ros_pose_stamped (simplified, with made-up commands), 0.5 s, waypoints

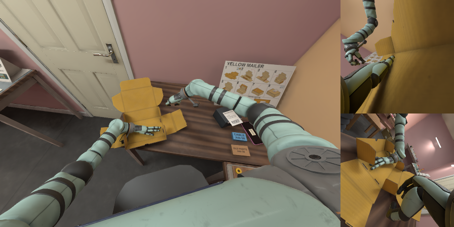R 520 -143 908, 28 8 -96, 6 99 11, 13, tips 14 20 90, 15 55 90, 5 37 61. L 445 30 760, 9 -41 -91, 17 90 -39, 24, tips 46 -88 62, 22 -121 81, 3 -129 85. Base. Head -14 52. Camera 88 -18 1453, 56 -15 -82, -24 -97 1
right_pose: {position: {x: 0.5195, y: -0.1432, z: 0.9082}, orientation: {x: 0.039, y: 0.989, z: 0.048, w: 0.138}}
right_gripper: {position: 0.0130}
right_thumb: {thumb_x: 0.0141, thumb_y: 0.0202, thumb_z: 0.0902}
right_index: {index_x: 0.0149, index_y: 0.0549, index_z: 0.0902}
right_middle: {middle_x: 0.0052, middle_y: 0.0365, middle_z: 0.0613}
left_pose: {position: {x: 0.4451, y: 0.0300, z: 0.7602}, orientation: {x: 0.075, y: 0.974, z: -0.206, w: 0.062}}
left_gripper: {position: 0.0244}
left_thumb: {thumb_x: 0.0463, thumb_y: -0.0880, thumb_z: 0.0616}
left_index: {index_x: 0.0224, index_y: -0.1210, index_z: 0.0807}
left_middle: {middle_x: 0.0035, middle_y: -0.1291, middle_z: 0.0855}
base: {forward: 0.0000, left: 0.0000, turn_left: 0.000}
head: {pan: -0.244, tilt: 0.908}

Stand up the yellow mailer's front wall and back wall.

right_pose: {position: {x: 0.5199, y: -0.1432, z: 0.9074}, orientation: {x: 0.039, y: 0.988, z: 0.048, w: 0.138}}
right_gripper: {position: 0.0073}
right_thumb: {thumb_x: 0.0143, thumb_y: 0.0265, thumb_z: 0.0885}
right_index: {index_x: 0.0149, index_y: 0.0510, index_z: 0.0893}
right_middle: {middle_x: 0.0052, middle_y: 0.0365, middle_z: 0.0610}
left_pose: {position: {x: 0.4359, y: -0.0505, z: 0.7602}, orientation: {x: 0.088, y: 0.972, z: -0.208, w: 0.061}}
left_gripper: {position: 0.0256}
left_thumb: {thumb_x: 0.0465, thumb_y: -0.0859, thumb_z: 0.0637}
left_index: {index_x: 0.0227, index_y: -0.1205, index_z: 0.0813}
left_middle: {middle_x: 0.0039, middle_y: -0.1294, middle_z: 0.0855}
base: {forward: 0.0001, left: 0.0000, turn_left: 0.000}
